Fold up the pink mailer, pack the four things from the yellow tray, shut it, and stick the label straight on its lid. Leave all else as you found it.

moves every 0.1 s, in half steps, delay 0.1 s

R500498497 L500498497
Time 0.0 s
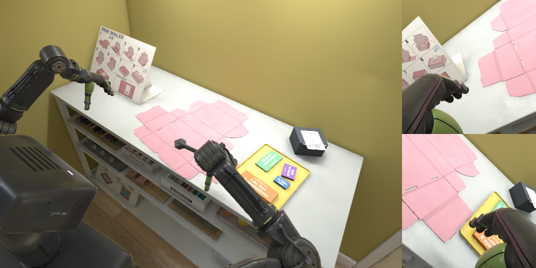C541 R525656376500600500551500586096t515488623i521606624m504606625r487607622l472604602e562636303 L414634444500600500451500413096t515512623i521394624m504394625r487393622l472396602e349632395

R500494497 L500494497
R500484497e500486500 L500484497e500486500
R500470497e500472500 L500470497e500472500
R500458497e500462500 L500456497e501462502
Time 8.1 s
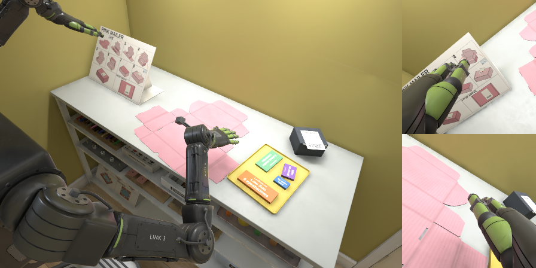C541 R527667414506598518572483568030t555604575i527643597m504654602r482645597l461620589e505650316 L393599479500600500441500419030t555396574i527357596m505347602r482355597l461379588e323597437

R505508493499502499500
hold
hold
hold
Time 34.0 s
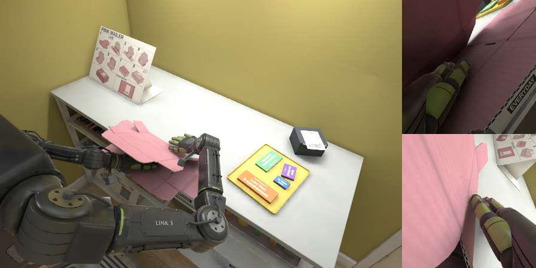C541 R501685419506598518434491575029t552605574i526644597m505654602r483640603l460623585e513638321 L458697409532593517418536456030t555396575i527357595m504347602r482355597l460379587e348664409

Rt526484502 Li500499500
Li500499500l499498498
Li500500502
Rt527484501 Li500501503l499498497
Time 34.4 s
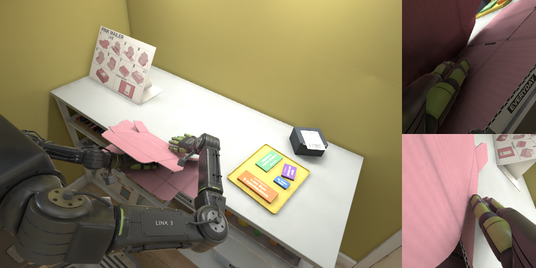C541 R501685419506598518434491575029t552605574i526644597m505654602r483642601l460623585e513638321 L458697409531593518418536456030t555396575i527356594m504347601r482355597l460379587e348664409

Lm500517516l500498497
Lr500503504
hold
R496516493 Li500501501l500499499
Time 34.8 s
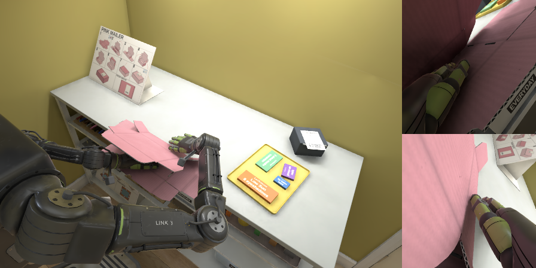C541 R501685419506598518434491575029t552605574i526644597m505654602r483642601l460623585e513638321 L458697409532593517418536456031t555396575i527356596m504346601r482355597l460378587e348664409

R512496508490492495500 Lr500503503l500501500
R533476524483494502500 Lr500504504l500500499
R555472534485498508500t522485501 Li500502502m499518517r500503503l500499499
R567480536491504514500t512490500 Lr500504504l500498498
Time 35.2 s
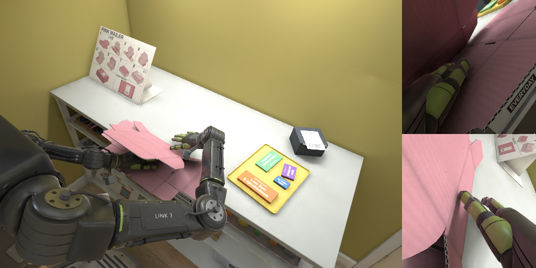C541 R505682422503599510434495575040t573594575i526644597m505654602r483642601l460623585e513636327 L458697409531593517418536456031t555396575i527356596m505346601r482355597l460378586e348665409

R574500528496514514500t506495499 Lm499519517
R571512519500520508500t494505500 Li500502502m499518516
R546512509501514501500t485511500 Li500502502l500501501
R517504504t484511500 Li500502502m500518516
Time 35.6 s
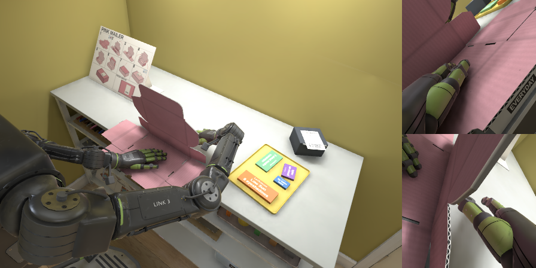C541 R519683427495600507443491582043t576592575i526644597m505654602r483642601l460623585e509631338 L458697409532593517418536456030t555396575i527356596m504346602r482355597l461379588e348664409

Rt487508499 Li500502503r500503504l499498497
R500498500500500500500t488506499 Li500502503l499497496
Ll499497495
Li500502502
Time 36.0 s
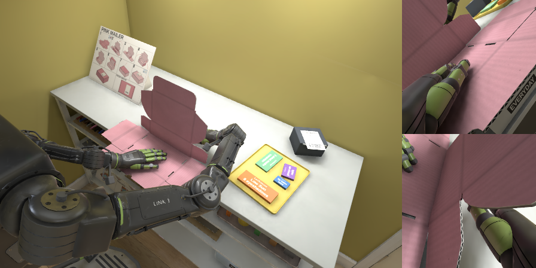C541 R520683427495600507443491582031t558603574i526644597m505654602r483642601l460623585e509631339 L458697409532593517418536456030t555396575i527356597m504347602r482355598l461379588e348664410

R499500501r500499500 Lr500503503l500501500
Rr499503496
Ll499498497
R501502501 Ll499497496
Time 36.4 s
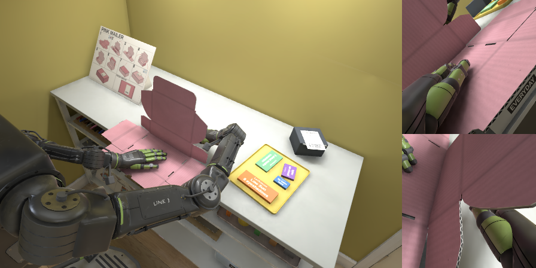C541 R520683427495600507443491582030t555604574i526644597m505654602r483641603l460623585e509631339 L458697409532593517418536456030t555396575i527357597m505347602r482355598l461380589e348664410

Ll499497495
Rr500503496 Ll499497495
Ll500498496
Lm499518515l500501501
R514502482500502500500 Ll500501501
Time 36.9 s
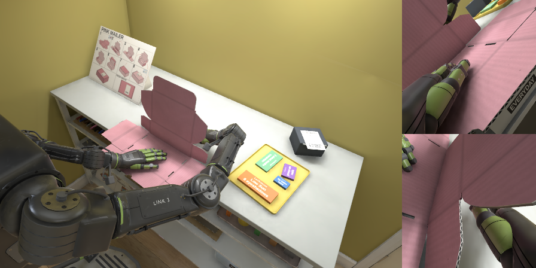C541 R520683428495600507443491582030t555604574i526644597m505654602r483642601l460623585e509631339 L458697409532593517418536456030t555396575i527357597m504347602r482355598l460378587e348664410

R538506452499504499500 Ll500498497
R556508428 Lm499518516l499497496
R558508418499498499500 Lm499519516l499497495
R545506419496492498500
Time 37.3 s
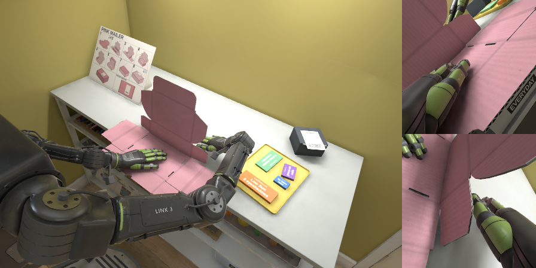C541 R529684417496600507445492583030t555604574i526644597m505654602r483642601l460623585e512632332 L458697409532593517418536456030t555396575i527357597m504347602r482355598l460379588e348664410

R528502421496484498500t502499500e523492447
R505500428496476498500 Lm500517516l500501500
R483500440496470498500t503499500
R463500453497474497500t504499500 Lm500518517l500498497
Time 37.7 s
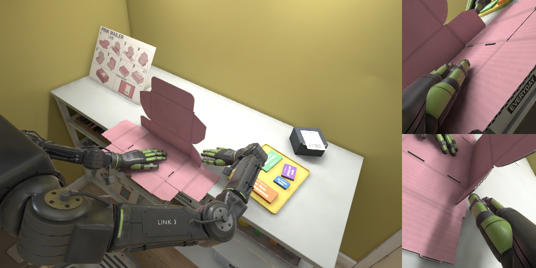C541 R533685400497600504434495575031t556603574i526644597m505654602r483642601l460623585e517631320 L458697409532593517418536456030t555396575i527357597m504347602r482355598l460380588e348664410

R451496461497484497500t499501500 Lm500518516r501502502l500497496
R442496469496492498500i502500500 Ll499497495
R433494479496496498500i503500500
R428496495i504500500 Li501502502l500501500
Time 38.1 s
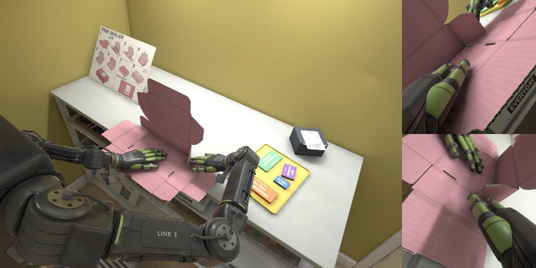C541 R523685392499600502426498567030t556604574i525643597m504654602r483642601l460623585e518633310 L458697409532593517418536456030t555396575i527357597m504347602r482355597l460379587e348664410

R427500506499498499500i501500500m501499500 Lm500518516
R428504516499500499500m501499500 Ll500498497
R435504524m501501498 Ll499497496
R452504522m501502497 Ll499497495
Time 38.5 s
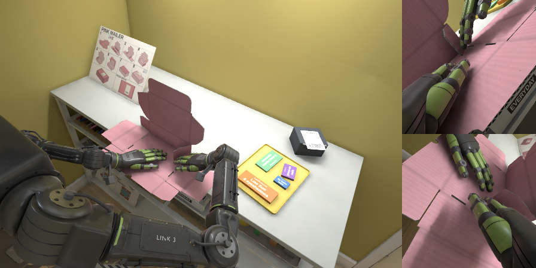C541 R508685394500600501426500567029t556604574i527643597m504652604r483641602l460623585e517635307 L458697409532593517418536456030t555396575i527357597m504347602r483355597l461379588e348664410

R474504513m500502499r499504495
Rl500500499 Lr500502503
Rr499504495l500501498 Li500502503l500501501
Rr499504495
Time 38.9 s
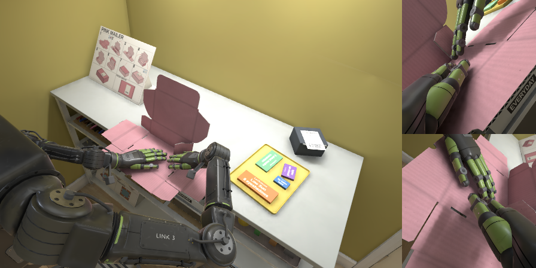C541 R503686396500600501426500567030t556604574i527643597m505654601r483642601l460622586e516636308 L458697409532593517418536456030t555396575i527357597m505347602r483355597l460379587e348664410

R501498501m500499500r499504494l500502497 Lr500501502l500499499
Rr499503494 Li500501502r500502502l500498497
Rm500500499r499503494 Lr500504504
Rr499503494 Li500502503r500506506l499497496
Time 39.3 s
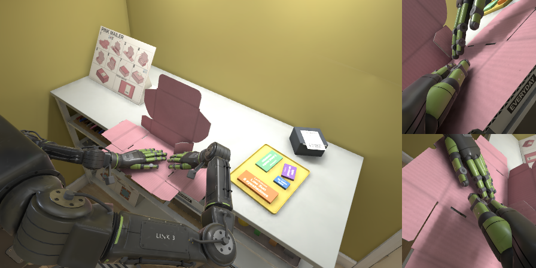C541 R503686396500600501426500567030t556604574i527643597m505653602r483643600l461622587e516636308 L458697409532593517418536456030t555396575i527356597m505347602r483355598l461379588e348664410

Rr499503493 Li500503504m499517515r500501501l499498497
Li499504505l499498497
Li499505505r500501500l500498497
Rr500501496 Li500501500r500501500l500498497
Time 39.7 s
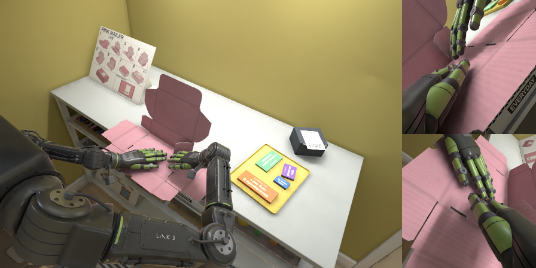C541 R503685396500600501426500567030t556604574i527643597m505653602r482645595l461622587e516636308 L458697409532593518418536456029t555396575i527357598m504347603r482356599l460379588e348664410

Rr500501497 Lr500501499
R518496484501502501500r500501499 Li500500499r500501499
R549490453504504504500e513482448 Li500500499m500515514r500501498
R562486431507508507500r499500501e514476426 L493524498i500500498r500500497
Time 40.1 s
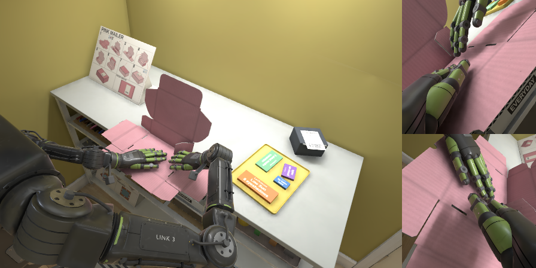C541 R506685393499600501426499568030t556604574i527643597m505653602r483647592l461622587e517636307 L458697409532593517418536456029t555396575i527358598m504348603r482356599l461379588e348664410

R549486426508510509500r499499503 L496514498i500504502m500515514r500500497
R519488432508512509500r500498504 L497498500i500500498r500498496
R490488441507512507500r501498504 L499478501492500512500r500499500
R469490450507512507500r501498504 L497464503495506512500m500514512r500499500
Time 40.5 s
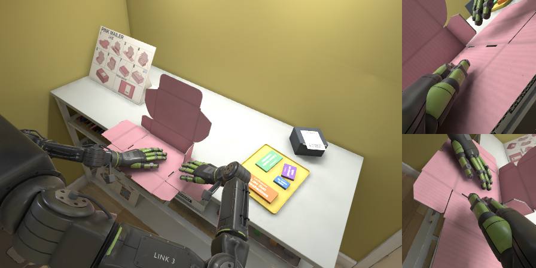C541 R514682378494599508432490573030t556604574i527643597m505653602r482645595l461622587e518631290 L458695409530594516417534456028t555396575i526358597m504350605r482355594l461379588e349664410

R454496458507512507500 L494458505497514511500i500499500m500513510r500499501e512468543
R444502464505512506500r500500501 L495460512499522511500r500501503e507456553
R435508473507510505500 L500468518502530511500m500495496e506448557
R432510478508510506500 L505476520502536511500m500488490r500502502
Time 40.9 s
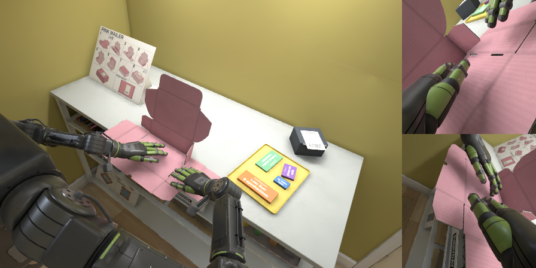C541 R504682370490599513439483578030t556604574i527643597m505653602r483645598l461622587e517626276 L458688411524596512410527466021t555396575i527356596m504364617r482354596l461379588e351658418

R430512479508510506500 L506480522502536511500m500488490
R432512481508510506500 L506480522501536510500m500490491
R430512479507510505500 L506478519501536510500m500494494
R430512479508510503500 L506478522502536511500
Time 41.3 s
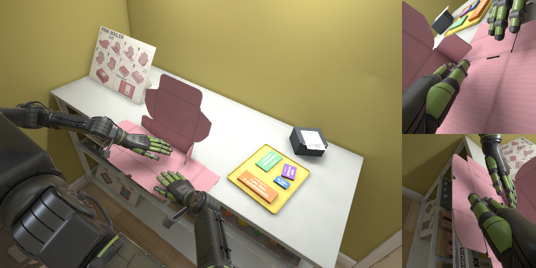C541 R489685366487597520446476581030t556604574i527643597m505653602r483645598l461622587e515623268 L460683416519598509402519492029t555396575i527357597m504348604r482356597l461379588e353647429

R430510479508510503500 L506480522502536511500
R430512479508512506500 L506480522501536510500
R432512481508510506500 L506478519501536510500
R430510479508510506500 L506478519502538511500
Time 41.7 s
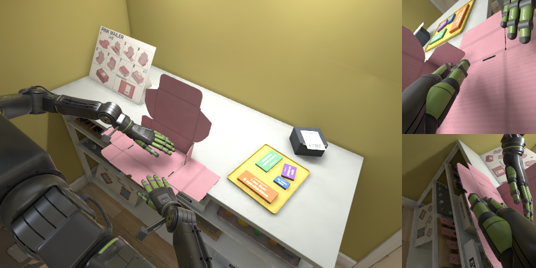C541 R475688362486595527454470583030t556604574i527643597m505653602r483645598l461622587e513622264 L461679421512599506402511518030t555396575i527357597m504347602r482355597l461379588e357635437

R427510479508510506500 L507480520502538511500
R427510479508510506500 L507480520504536510500
R430512479508510503500 L506478519504536510500
R447510483507508502500 L505482514501530507500
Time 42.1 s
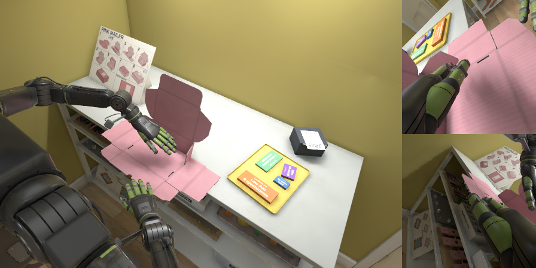C541 R460690359484593534462462584030t556604574i527643597m505653602r483645598l461622587e506629258 L463675425506600506410502544030t555396575i527357597m504347602r482355597l461379588e364627440

R474504492 L501490507
R493500498500502500500
hold
hold
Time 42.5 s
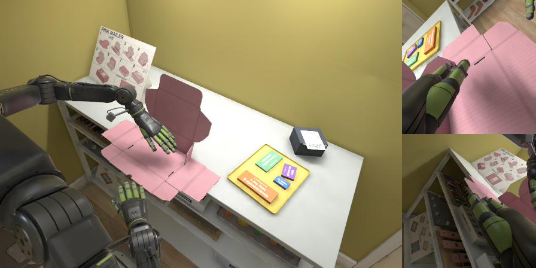C541 R455691357485592537465460585030t556604574i527643597m505653602r483645598l461622587e498635253 L463674427504600506415500553030t555396575i527357597m504347602r482355597l461379588e368625440

L499498499
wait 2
R499498499 L497498500
hold
R499496499
L497498500
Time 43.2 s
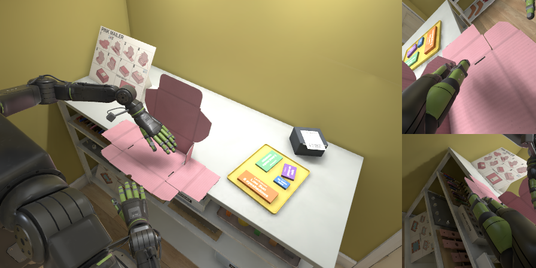C541 R455691357485592536465461585030t556604574i527643597m505653602r483645598l461622587e498635253 L463674427504600506415500553030t555396575i527357597m504347602r482355597l461379588e368625440

hold
Ll499497496
Lt511508504i499505506m500502502
Lt523532520i497516516m500512511r501505506l500498498
Lt514562538i496525521m500526518r503517515l503503504
